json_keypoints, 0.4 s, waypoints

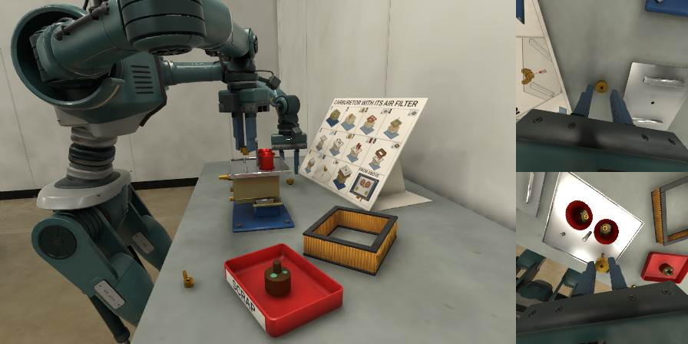R 361 -159 186, -1 1 -100, 68 -73 -1, 24. L 508 115 48, 0 -1 -100, -99 12 0, 31. Base. Camera 342 -826 295, 6 97 -25, 100 -8 -5
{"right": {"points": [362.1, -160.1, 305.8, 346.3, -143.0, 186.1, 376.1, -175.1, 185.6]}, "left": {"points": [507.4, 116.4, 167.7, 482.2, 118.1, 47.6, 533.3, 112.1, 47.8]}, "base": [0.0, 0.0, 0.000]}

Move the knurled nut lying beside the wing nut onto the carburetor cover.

{"right": {"points": [360.6, -162.5, 274.1, 347.2, -148.4, 154.4, 370.3, -173.3, 153.7]}}
